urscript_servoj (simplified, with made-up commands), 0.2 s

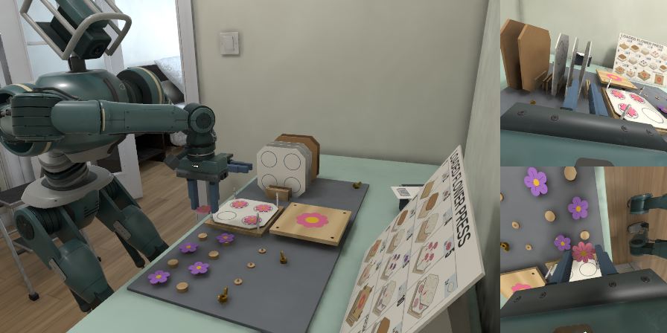R joints 103 30 -106 87 -79 82 -35, 508 -134 853, 0 -1 -100, -100 0 0, 43. L joints 25 46 -66 127 -48 -70 -92, 478 158 844, 100 -1 1, -1 -100 1, 19. Torso joints 270. Base. Camera 959 -818 1232, -41 85 -33, 91 42 -4
right: servoj([1.7927, 0.5188, -1.8443, 1.5242, -1.3708, 1.4270, -0.6064])
right: rq_move(156)
left: servoj([0.4409, 0.7960, -1.1455, 2.2179, -0.8454, -1.2142, -1.6137])
left: rq_move(211)
set_torso([0.270])
set_base([0.000, 0.000, 0.0000])

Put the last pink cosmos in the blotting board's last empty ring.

right: servoj([1.7706, 0.3888, -1.8232, 1.4431, -1.3650, 1.4247, -0.5548])
right: rq_move(159)
